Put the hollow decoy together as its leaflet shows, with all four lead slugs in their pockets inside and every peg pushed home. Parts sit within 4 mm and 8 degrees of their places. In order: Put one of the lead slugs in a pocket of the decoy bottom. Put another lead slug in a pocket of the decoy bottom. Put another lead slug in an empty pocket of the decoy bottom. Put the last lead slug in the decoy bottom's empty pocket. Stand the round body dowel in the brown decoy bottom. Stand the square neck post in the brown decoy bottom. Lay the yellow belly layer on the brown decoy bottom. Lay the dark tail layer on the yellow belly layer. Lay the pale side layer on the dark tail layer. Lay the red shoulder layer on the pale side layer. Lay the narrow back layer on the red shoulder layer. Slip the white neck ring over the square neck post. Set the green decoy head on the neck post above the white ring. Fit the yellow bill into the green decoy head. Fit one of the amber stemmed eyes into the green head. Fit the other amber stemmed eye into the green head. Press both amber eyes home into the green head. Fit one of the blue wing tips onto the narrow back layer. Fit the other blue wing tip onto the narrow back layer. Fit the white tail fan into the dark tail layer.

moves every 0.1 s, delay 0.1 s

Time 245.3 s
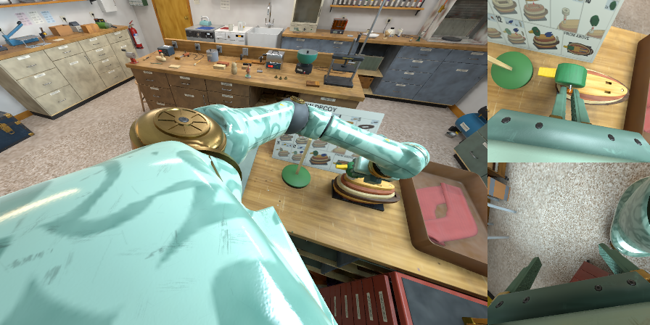C548 R526690148474589463476531592110e480602156 L607620341517587547594501465011e531560342 E569548

hold
hold
L500500500
hold
L500500500500501500510
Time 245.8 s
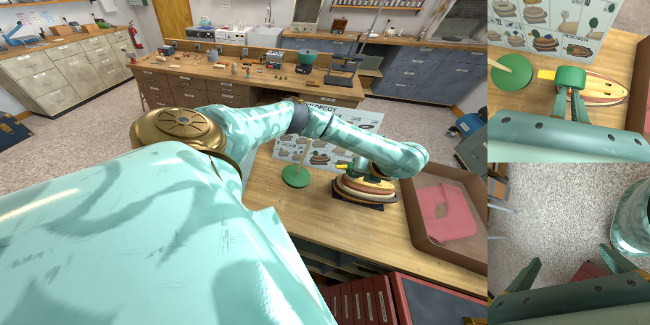C548 R526690148474589463476531592110e480602156 L607620342517586547593501465011e531560342 E569548

hold
L500499499
L498495494
L494492488
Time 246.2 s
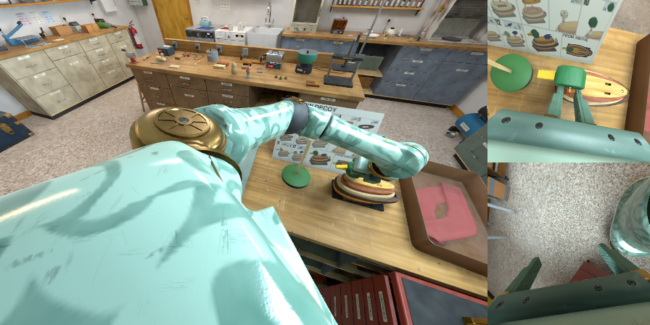C548 R526690148474589463476531592110e480602156 L607620342517586547593501464021e531560343 E569548

L482492484497501501500
L468495484494503502503
L451501490488507505500
L439509496483511508500
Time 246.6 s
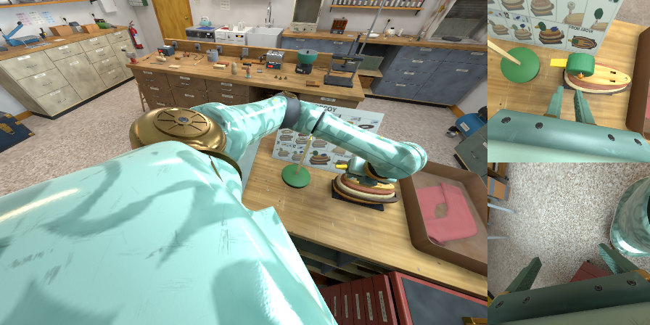C548 R526690148474589463476531592110e480602156 L597618335517589541592501460024e527559347 E569548

L433512500481512510500
L431513501481512511500
L431513501481513512500
L431512501482513513500
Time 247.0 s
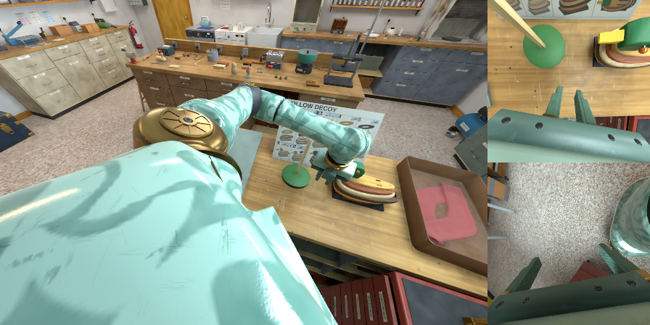C548 R526690148474589463476531592110e480602156 L573622335511598517584500447024e503558359 E569548

L431511502483512514500
L431511502483512514500
L431511502483512515500
L430510503484512516500
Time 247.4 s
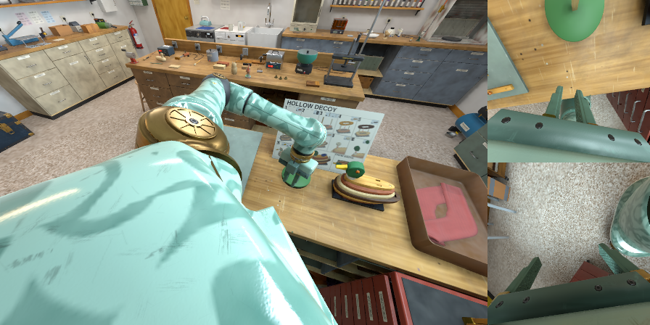C548 R526690148474589463476531592110e480602156 L540628336490599489572500430024e481554364 E569548

L429509504485513517500
L428509504486513518500
L427509504487513519500
L427509505487513519500
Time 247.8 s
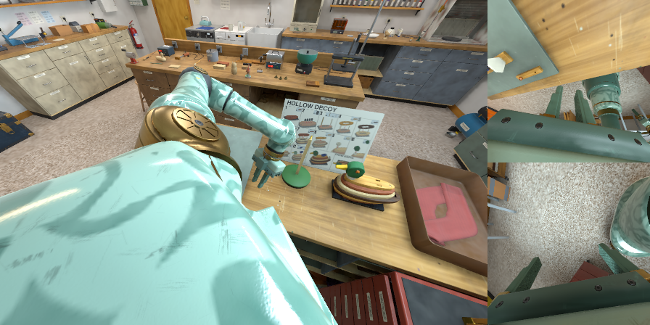C548 R526690148474589463476531592110e480602156 L510632338464589474557499418024e468549363 E569548

L427508506488512519500
L427507507489513520500
L427507507490513521500
L428507507491513521500
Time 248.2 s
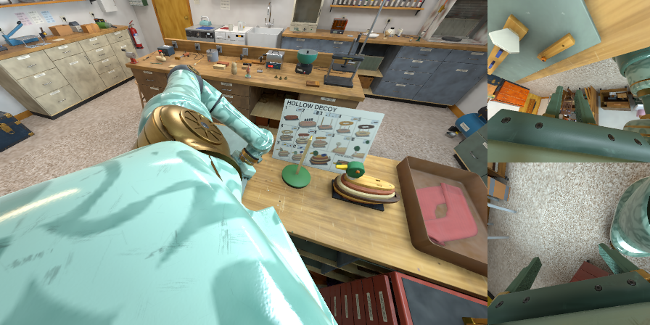C548 R526690148474589463476531592110e480602156 L480635340436570469541498409024e462548362 E569548

L431507508493512520500
L436507508494511518500
L449507506496508513500
L462508505498505508500
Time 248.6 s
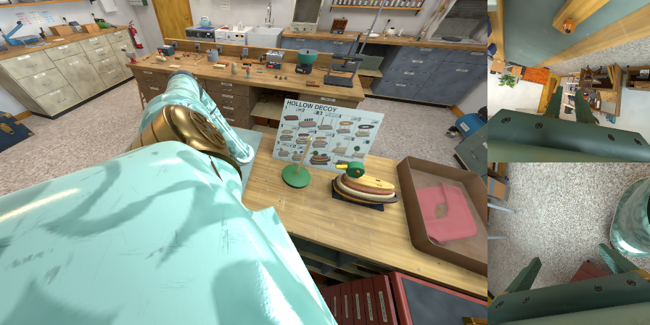C548 R526690148474589463476531592110e480602156 L452638343415547475527498404024e460550361 E569548

L476508503
L486508502500501501500
L493505501
L497503500
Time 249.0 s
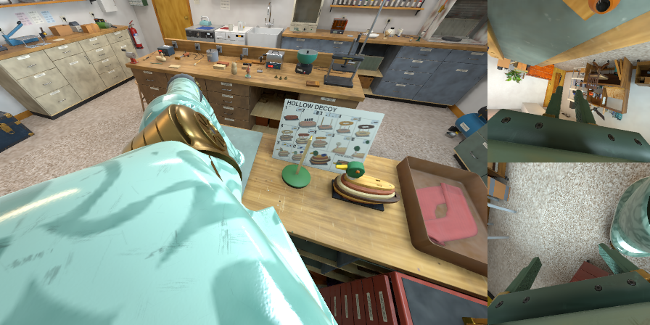C548 R526690148474589463476531592110e480602156 L442642345412543478524498403024e460553361 E569548

hold
hold
hold
B502500500
B507499501
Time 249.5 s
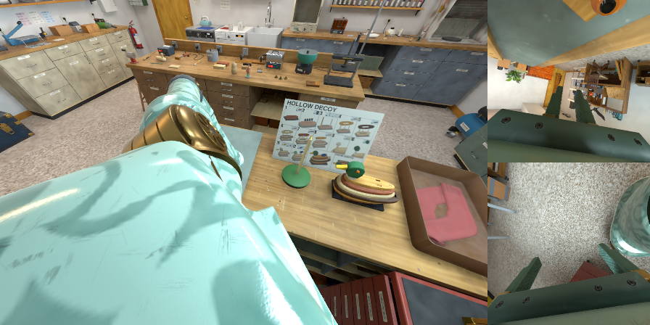C548 R526690148475589463476531592110e480602156 L442642344412543478524498403024e460553361 E569548

B515499501
B523498501
B530497501
B534497502
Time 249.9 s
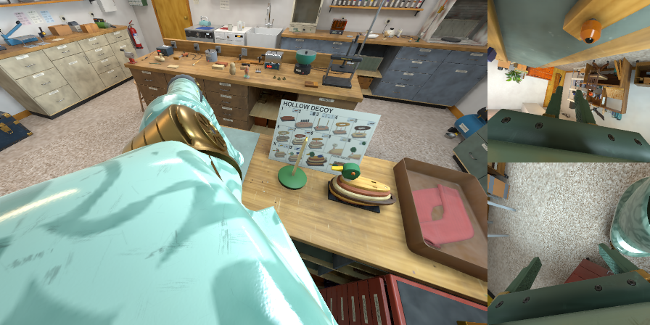C548 R527690148475589463476531592110e479602156 L442643344412543478524498403024e459553361 E569548

B535497502
B535497502
B533497502
B529497502
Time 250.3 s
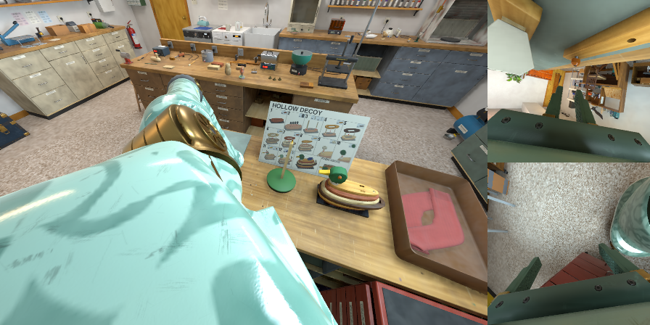C548 R526690148474589463476531592110e479602156 L442642344412543478524498403024e458553360 E569548

B524498501
B517498501
B508499501
hold
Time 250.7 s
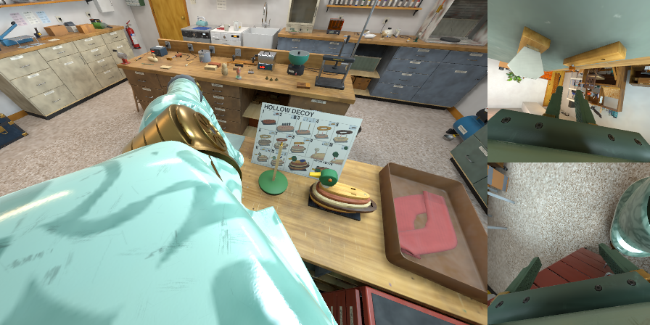C548 R526690148474589463476531592110e479602156 L442642344412543478524498403024e459553361 E569548

hold
hold
hold
L499503501
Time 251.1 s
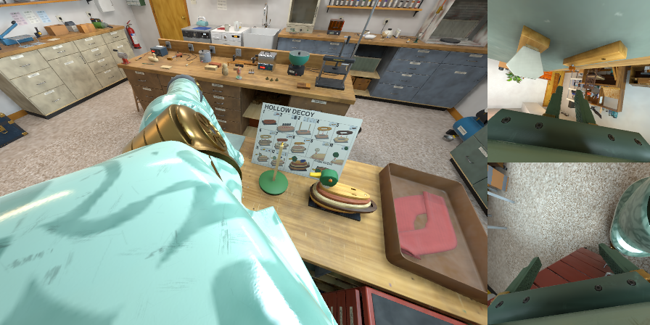C548 R527690148475589463476531592110e481602156 L442642344412543478524498403024e460553361 E569548

L497506502500501499500
L498506502
L500504501
L500502500
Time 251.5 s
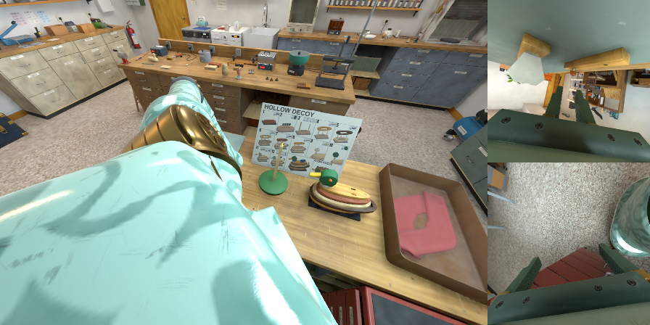C548 R526690148475589463476531592110e480602156 L441645345413543478523498403024e461554361 E569548

hold
hold
hold
hold
L502505500
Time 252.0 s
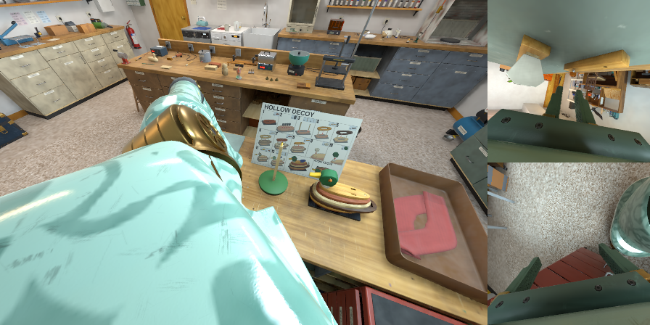C548 R526690148474589463476531592110e480602156 L441645345413543478523498403024e461555361 E569548

L502511500
L501515500
L501516499
L500511500
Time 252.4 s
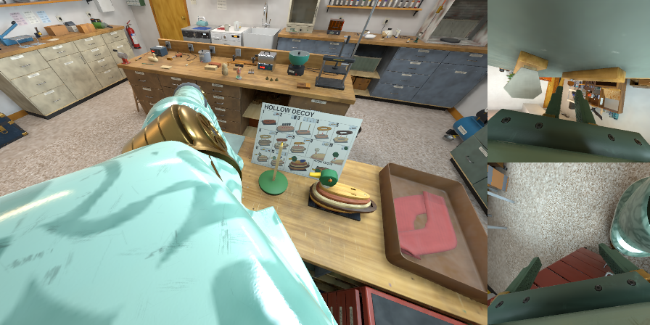C548 R526690148474589463476531592110e480602156 L442650345412543478523498403024e463558360 E569548

L500505500
L500502500
hold
hold
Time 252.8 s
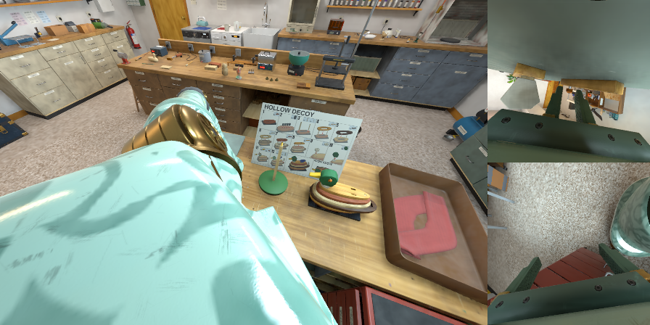C548 R526690148474589463476531592110e480602156 L442652345413543478523498403024e464561360 E569548

L500500500500500500476
hold
hold
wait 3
L500492500
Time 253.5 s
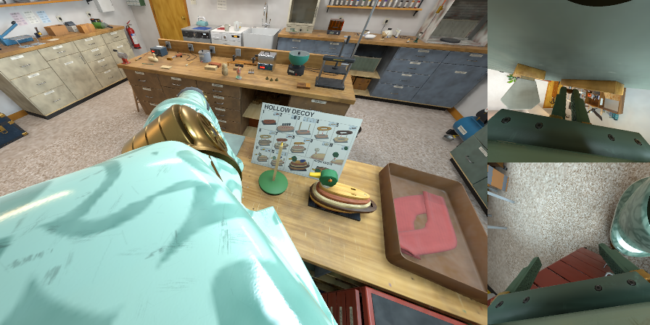C548 R526690148474589463476531592110e480602156 L442652345413543478523498403011e464561360 E569548

L501483500
L503469503500501499500
L507458508500503498500
L517456521501509494500
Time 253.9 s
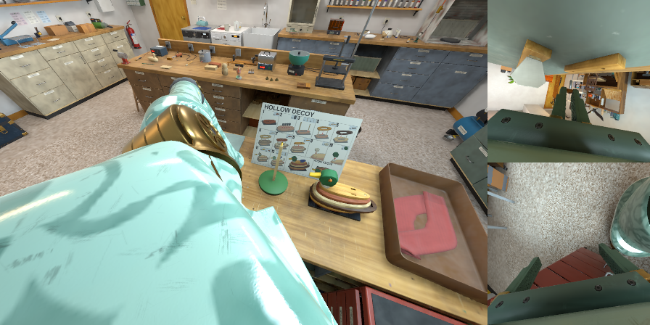C548 R526690148474589463476531592110e480602156 L443643346413545480522498402011e461555361 E569548

L528461535501516489500
L537472545501521486500
L542482550500523484500
L543490550498523484500
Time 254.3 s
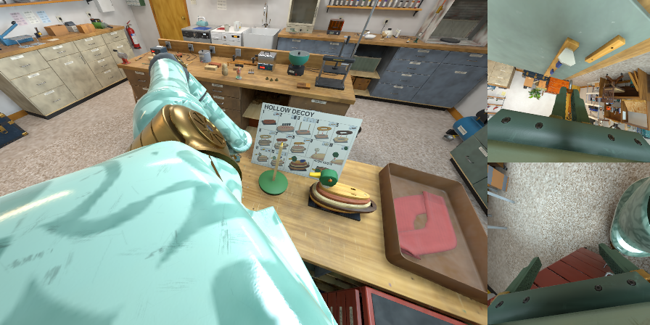C548 R526690148474589463476531592110e480602156 L456629362420560501497497400011e454541360 E569548

L543495548498522484500
L544497544497521485500
L545496541496521485500
L547496536494521486500
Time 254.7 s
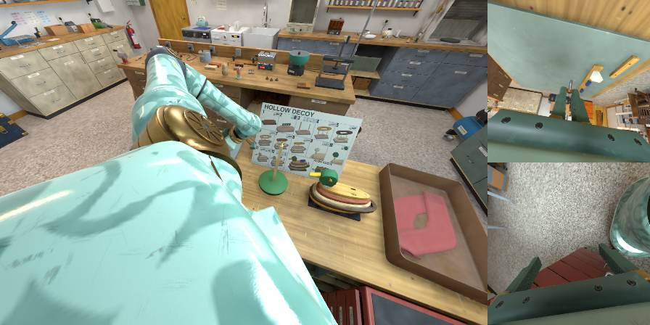C548 R526690148474589463476531592110e480602156 L474626381439576520466497406011e453538360 E569548

L549496533494521487500
L552496528493520487500
L554495524492520487500
L557495518490521488500
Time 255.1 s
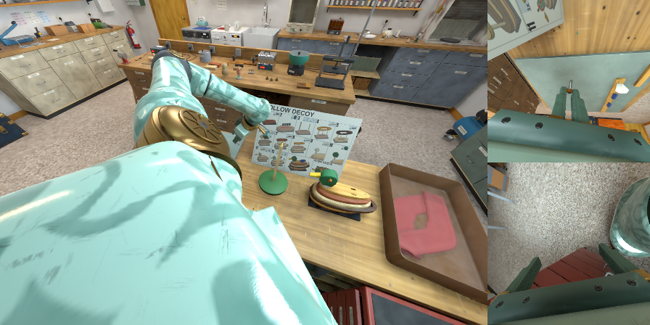C548 R526690148474589463476531592110e480602156 L495624394461589526440497420011e455539361 E569548

L559494512489521488500
L562494504488522489500
L564493496487523489500
L565493487486523490500e534513505
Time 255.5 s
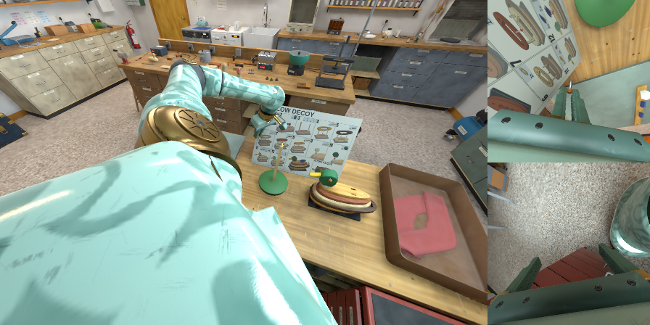C548 R526690148474589463476531592110e480602156 L520622398484597518417497444011e463545363 E569548

L565493479485523492500e537510503
L562492471484524493500
L558493465483523494500
L555493460483523496500
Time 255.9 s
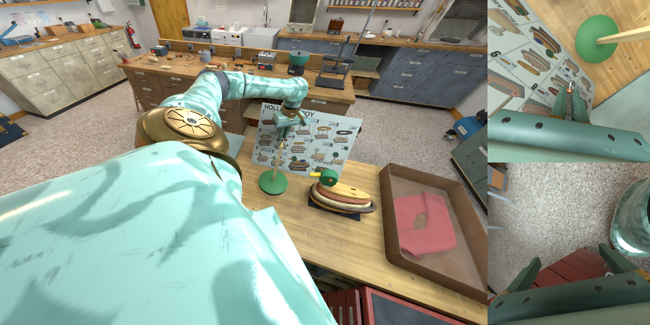C548 R526690148474589463476531592110e480602156 L544619390497600502404497472011e479550364 E569548

L552493457483523498500
L549493455482524500500
L546493455483523501500
L542495457485520501500
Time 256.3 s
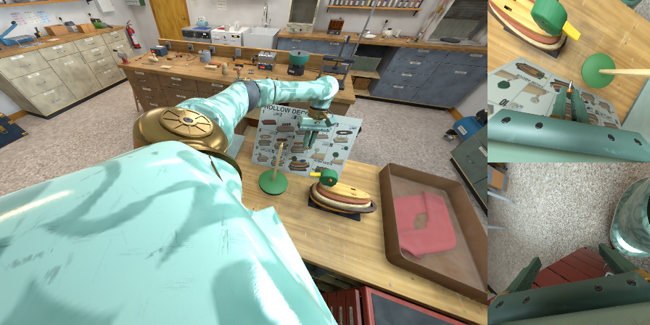C548 R526690148474589463476531592110e480602156 L569615369495596473401498512011e501555361 E569548

L535500461488517502500
L526507469492511502500
L518512477496506501500
L509514486
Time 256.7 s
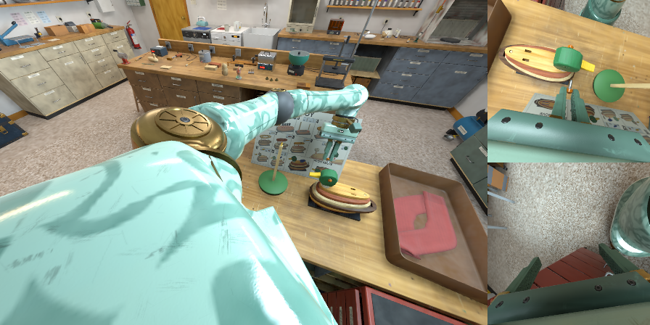C548 R526690148474589463476531592110e480602156 L583617354485591461406499533011e523558350 E569548

L503512493
L500507497
L500503498
hold
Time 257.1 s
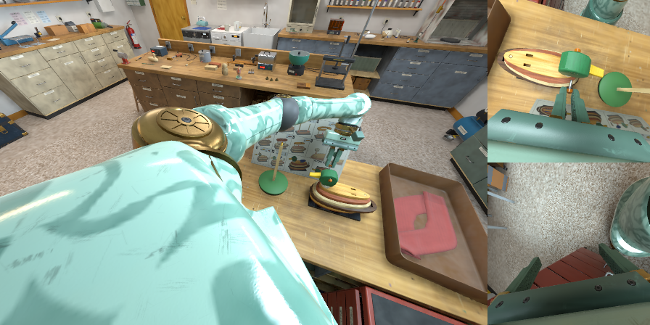C548 R526690148474589463476531592110e480602156 L585621351485591460406499534011e526560347 E569548

hold
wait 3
L499499498497501501500
L499498496494502501500
L499498494495502501500
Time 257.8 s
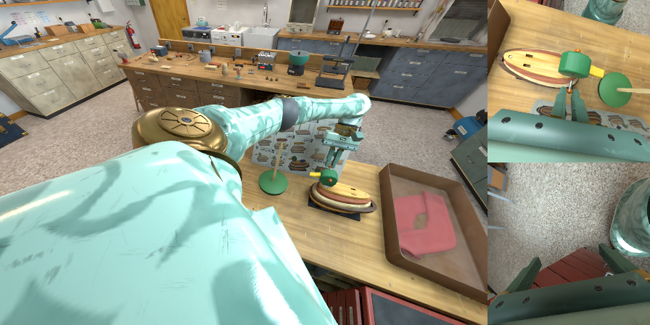C548 R526690148474589463476531592110e480602156 L584621351484590459406499535011e527560346 E569548

L498499494
hold
L499499498
hold
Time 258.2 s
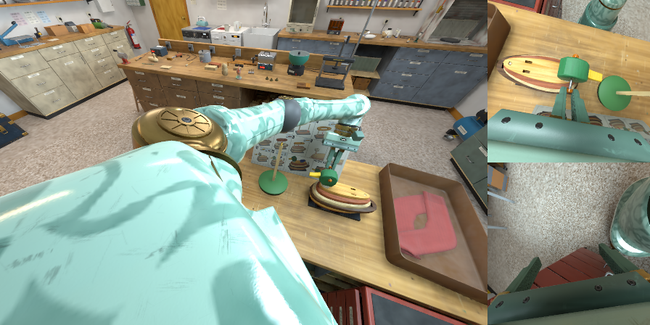C548 R526690148474589463476531592110e480602156 L584621349483588455407500536011e527561346 E569548

hold
L499500500
hold
L499500500
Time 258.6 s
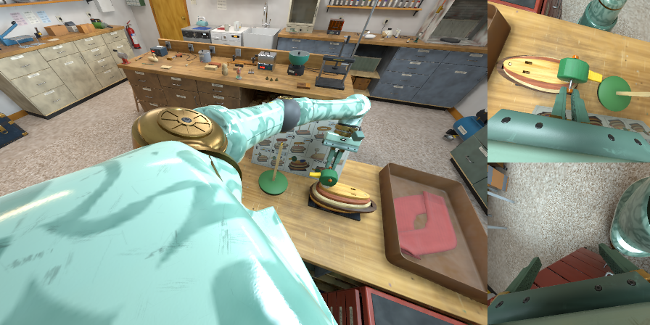C548 R526690148474589463476531592110e480602156 L584620348483588455407500536011e527561346 E569548

L500500499
hold
L500499499
L500499498
L499499498
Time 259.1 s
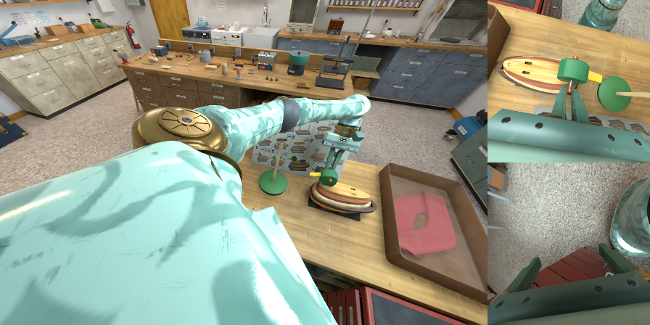C548 R526690148474589463476531592110e480602156 L584621348483588455407500537011e527561346 E569548

L498500498
hold
hold
L500499500
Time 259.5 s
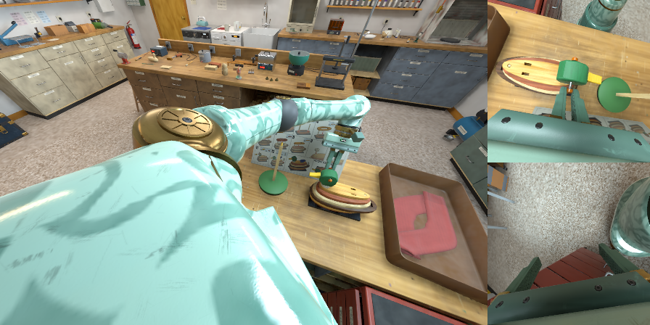C548 R526690148474589463476531592110e480602156 L583621347483588455407500536011e526561347 E569548

hold
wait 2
L499499497501500499500
L498499494501501499500
L498499494501501499500
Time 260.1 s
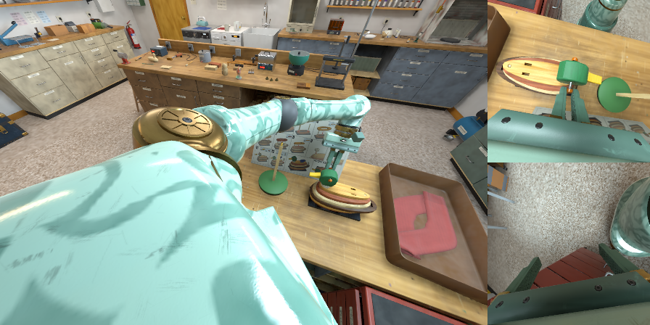C548 R526690148474589463476531592110e480602156 L583620347483588455407500536011e525561347 E569548

L498500496
hold
hold
hold
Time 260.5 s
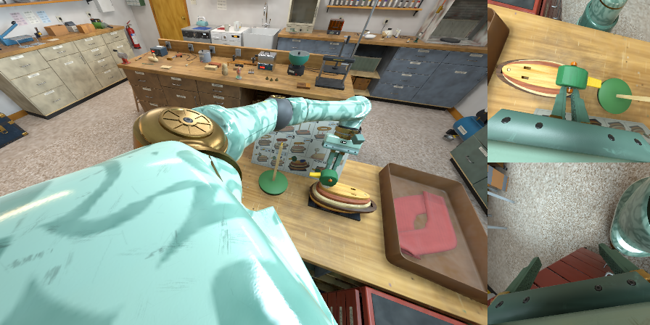C548 R526690148474589463476531592110e480602156 L583620345483589457407501537011e523562349 E569548

L500499500500500500510
hold
hold
hold
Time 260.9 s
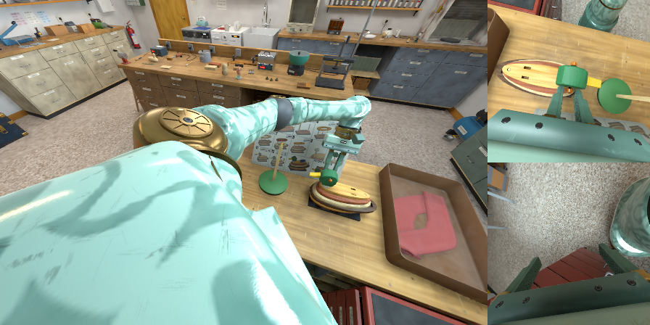C548 R526690148474589463476531592110e480602156 L583620345483589457407501537021e523562349 E569548

L501498502
L502496506
L503491508501497500500
L504485507503492499500
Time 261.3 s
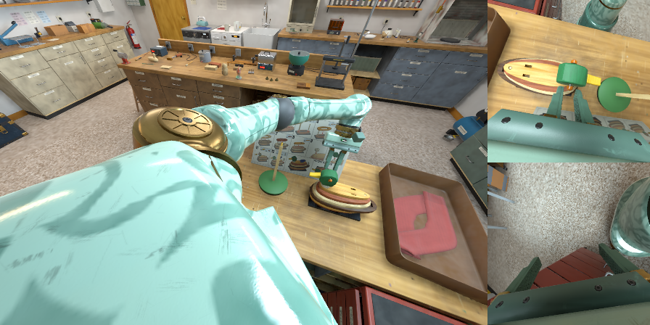C548 R526690148474589463476531592110e480602156 L583619347484589457407501537021e524561348 E569548

L503483504505484499540
L502486500507475499540e473490519
L500491497508471499538
L499495495509470500500
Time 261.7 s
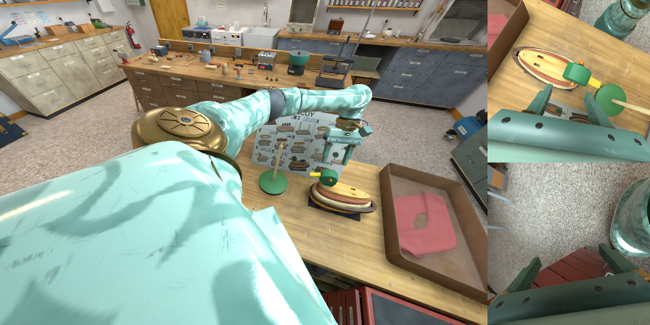C548 R526690148474589463476531592110e480602156 L585613348496592462400500509070e517557353 E569548

L499497493508471501500
L499498493508472501500
L498499494507473502460
L497500494506474503460
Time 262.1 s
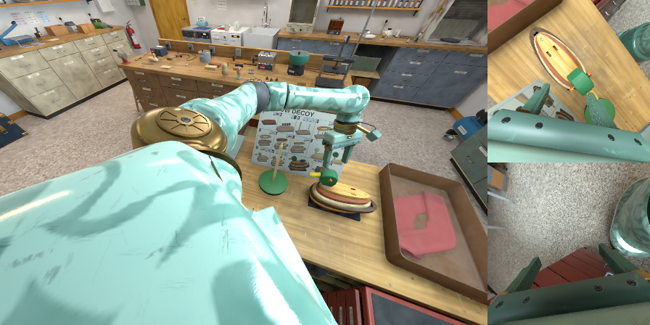C548 R526690148474589463476531592110e480602156 L584612345509596475406500467070e507555358 E569548

L497500494506475504460
L497500494506476505489
L497501494505476505500
L497501493505476505500
